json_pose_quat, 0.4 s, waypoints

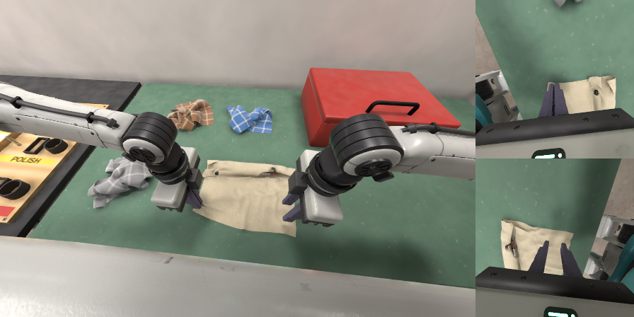R 294 -106 852, 1 11 -99, -100 2 -1, 31. L 298 137 822, -1 -7 -100, 100 -5 -1, 2. Base. Head 6 54. Camera 142 7 1269, 58 6 -81, 10 -99 0
{"right": {"position": [0.294, -0.106, 0.852], "rotation": [0.041, -0.699, 0.713, 0.033], "gripper": 0.031}, "left": {"position": [0.298, 0.137, 0.822], "rotation": [0.021, 0.724, 0.689, -0.028], "gripper": 0.002}, "base": [0.000, 0.000, 0.000], "head": [0.101, 0.949]}

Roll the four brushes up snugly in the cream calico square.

{"right": {"position": [0.271, -0.121, 0.829], "rotation": [0.028, -0.700, 0.713, 0.028]}, "left": {"gripper": 0.005}}
